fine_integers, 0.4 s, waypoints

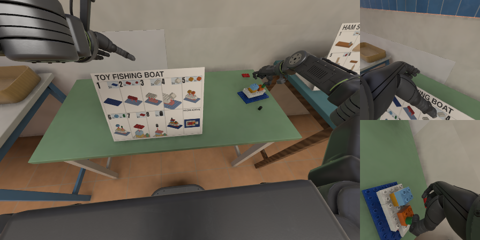R 631 -506 93, 16 -23 -96, 83 56 0, 28, tips 13 11 90, 13 67 91, 5 36 61, -9 34 52, -19 33 47. L 477 125 364, 53 -51 -67, -69 -73 1, 81, tips 13 10 103, 18 -89 104, 3 -89 105, -11 -90 102, -24 -88 86. Base. Camera 122 -7 534, 56 -5 -83, -10 -100 0
63088,-50565,9256,13515,25474,-1977,2784,1273,1136,9040,1299,6738,9123,544,3621,6083,-868,3422,5194,-1872,3337,4669,47718,12493,36354,24400,-9614,10737,8060,1263,1030,10332,1774,-8900,10427,334,-8949,10526,-1055,-9012,10209,-2366,-8787,8574,0,0,0

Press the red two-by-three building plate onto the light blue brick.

64732,-45399,9180,18245,24123,-1390,2818,1257,1081,9014,1285,6769,9124,544,3622,6209,-867,3418,5463,-1799,3318,4852,47727,12484,36350,24387,-9618,10759,8060,1263,1030,10331,1774,-8900,10427,334,-8949,10526,-1055,-9012,10209,-2366,-8787,8574,-2,0,-1
